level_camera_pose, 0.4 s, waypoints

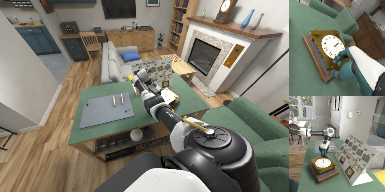R 95 600 588, 0 100 0, 94 0 -34, 18, tips 14 29 124, 24 61 125, 6 62 125, -10 43 56, -22 42 51. Base. Head -35 46. Camera 698, 0 72 69, 100 0 0
R524650397500600500594500466018t500500500i500500500m500500500r500500500l500500500 B500500500 E500500

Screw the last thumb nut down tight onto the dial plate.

R524650397500600500595500531031t500494500i500508500m500507500r501498503l500498503 E504500
